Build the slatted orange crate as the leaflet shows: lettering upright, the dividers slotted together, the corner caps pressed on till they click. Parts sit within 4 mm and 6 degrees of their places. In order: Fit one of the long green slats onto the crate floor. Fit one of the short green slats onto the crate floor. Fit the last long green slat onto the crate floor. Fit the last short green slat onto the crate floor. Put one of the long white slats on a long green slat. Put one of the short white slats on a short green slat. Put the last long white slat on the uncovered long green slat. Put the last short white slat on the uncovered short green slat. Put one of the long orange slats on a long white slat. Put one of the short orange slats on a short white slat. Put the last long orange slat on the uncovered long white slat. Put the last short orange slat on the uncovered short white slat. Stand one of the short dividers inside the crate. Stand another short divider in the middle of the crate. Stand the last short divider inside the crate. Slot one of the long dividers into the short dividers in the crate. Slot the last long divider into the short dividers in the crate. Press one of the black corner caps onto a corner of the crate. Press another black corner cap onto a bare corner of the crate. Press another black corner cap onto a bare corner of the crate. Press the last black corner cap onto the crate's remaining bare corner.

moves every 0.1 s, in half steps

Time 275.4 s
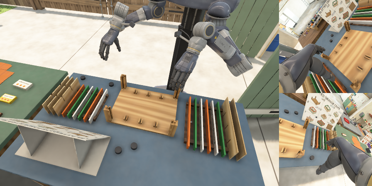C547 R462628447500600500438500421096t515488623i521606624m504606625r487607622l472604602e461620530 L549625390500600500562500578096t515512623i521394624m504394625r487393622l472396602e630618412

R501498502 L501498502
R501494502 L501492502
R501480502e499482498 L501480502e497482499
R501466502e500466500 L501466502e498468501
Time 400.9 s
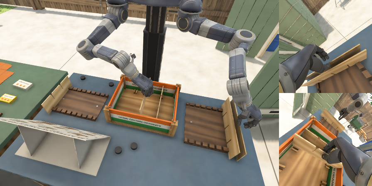C547 R510656393503600498597497475000t515540624i524554625m505554625r490542556l478542551e426621448 L627659349500600500403500525013t515467624i523440625m506439625r490460566l479461559e628595429

R498538501e505518509
R499530503t501518493i497489495r500501499
R496524502
R496524500500500500500
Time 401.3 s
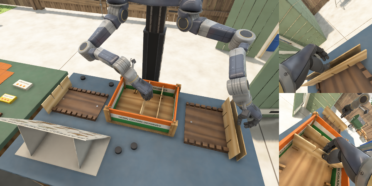C547 R510663393503600498597497476000t515540624i523554625m505554625r490543556l478542551e427625450 L627659349500600500403500525013t515467624i523440625m506439625r490460566l479461559e628595429

R498520501
R499518503
R499512503
hold
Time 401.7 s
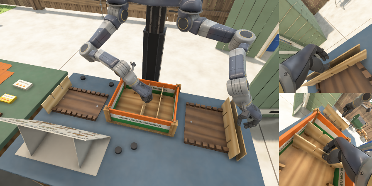C547 R510667393503600498597497476000t515540624i523554625m505554625r490543556l478542551e427627451 L627659349500600500403500525013t515467624i523440625m506439625r490460566l479461559e628595429

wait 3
Rt501514495i499492497m500493496
Rt500505499i500497499m500497499
R499498503t500499500i500501500m500501500
Rt500498500i500502500m500502500
Rt500497500i500503500m500504500
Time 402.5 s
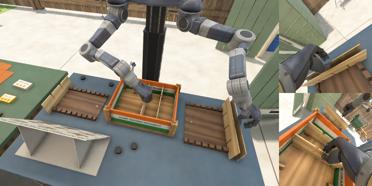C547 R511667393503600498597497476002t515538625i524555625m505556626r490543556l478542551e427627450 L627659349500600500403500525013t515467624i523440625m506439625r490460566l479461559e628595429

Rt500496500i500504500m500504500
Rt500493500i500507500m500506500r500498504l500499504
Ri500505500r500499503l500499503
Rm501503500r500498507l501498506
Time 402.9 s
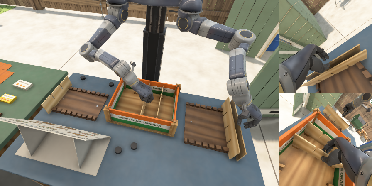C547 R511667393503600498597497476014t515532624i524561625m506562626r490541558l478541553e427627450 L627659349500600500403500525013t515467624i523440625m506439625r490460566l479461559e628595429

Ri500501500r500499504l500499503
hold
Rr500500502l500500502
Rr500500502
Rr500500502
R498492501r500500502l501500502
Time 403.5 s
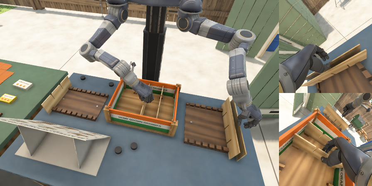C547 R511667393503600498597497476017t515531624i524562625m506563626r490540564l478539558e427627450 L627659349500600500403500525013t515467624i523440625m506439625r490460566l479461559e628595429

R499462503501500502500r500500502
R496430505502500504500t500501500m500499500e495462478
R482416505502500504500t501505499i500498500m500497499e485452481
R464418508502500504500t500502500m500498500e477456492
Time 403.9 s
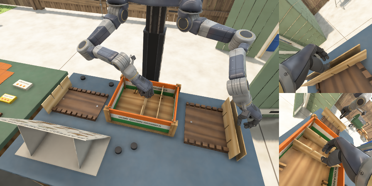C547 R510657393501600499597499476016t515531624i524562625m506562626r490540566l479539559e426620447 L627659349500600500403500525013t515467624i523440625m506439625r490460566l479461559e628595429

R431448512t501505499m500497499e463480520
R404484515t500499500m500501500e451502544
R391502517m500501500e449510557
R392504519e456510557
